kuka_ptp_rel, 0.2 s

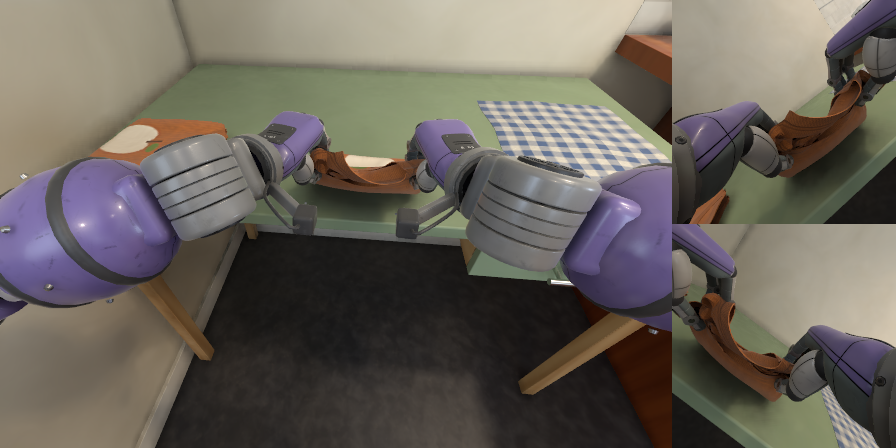R joints 106 46 -77 131 12 -77 76, 574 -71 883, 53 8 -84, 83 14 54, 5, tips 16 40 123, 21 59 125, 4 59 124, -13 56 122. L joints 89 44 -57 131 14 -72 59, 573 72 883, 52 -14 -84, -81 22 -54, 5, tips 16 -39 123, 21 -59 125, 4 -60 125, -13 -55 122. Torso joints 264. Base. Head 6 46. Camera 208 8 1147, 69 7 -72, 10 -100 0

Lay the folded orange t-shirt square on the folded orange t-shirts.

R: PTP_REL {A1 3.07, A2 -0.93, A3 2.24, A4 -2.57, A5 7.93, A6 -0.36, A7 -2.98}
R: GRIP(0.0)
R: SET_ring({ring_x 0.0, ring_y -1.0, ring_z 0.0})
L: PTP_REL {A1 4.29, A2 -1.42, A3 1.00, A4 -2.78, A5 7.13, A6 -2.36, A7 -2.54}
L: GRIP(0.0)
